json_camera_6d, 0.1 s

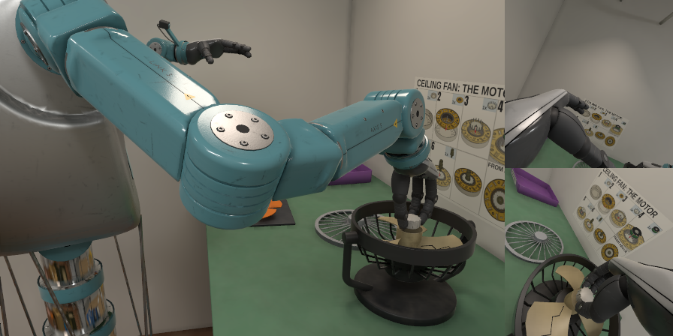R 275 88 637, 2 96 28, 80 -19 57, 23, tips 16 29 124, 24 67 124, 5 66 124. L -61 -297 965, 60 46 -65, -80 37 -48, 96, tips 15 12 123, 21 -106 124, 4 -106 125. Base. Camera 431, -2 -96 -30
{"right": {"position": [0.275, 0.088, 0.637], "rotation": [-0.602, -0.212, 0.770, 0.798, -0.188, 0.572], "gripper": 0.023, "thumb": [0.016, 0.029, 0.124], "index": [0.024, 0.067, 0.124], "middle": [0.005, 0.066, 0.124]}, "left": {"position": [-0.061, -0.297, 0.965], "rotation": [-0.019, -0.808, -0.589, -0.798, 0.368, -0.478], "gripper": 0.096, "thumb": [0.015, 0.012, 0.123], "index": [0.021, -0.106, 0.124], "middle": [0.004, -0.106, 0.125]}, "base": [0.000, 0.000, 0.000]}

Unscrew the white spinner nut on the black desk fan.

{"right": {"position": [0.275, 0.088, 0.637], "rotation": [-0.878, -0.114, 0.466, 0.478, -0.266, 0.837], "gripper": 0.008, "thumb": [0.016, 0.049, 0.117], "index": [0.023, 0.057, 0.123], "middle": [0.006, 0.058, 0.121]}, "left": {"position": [-0.061, -0.297, 0.965], "rotation": [-0.019, -0.807, -0.590, -0.798, 0.368, -0.478], "gripper": 0.096, "thumb": [0.015, 0.012, 0.123], "index": [0.021, -0.106, 0.124], "middle": [0.004, -0.106, 0.125]}, "base": [0.000, 0.000, 0.000]}
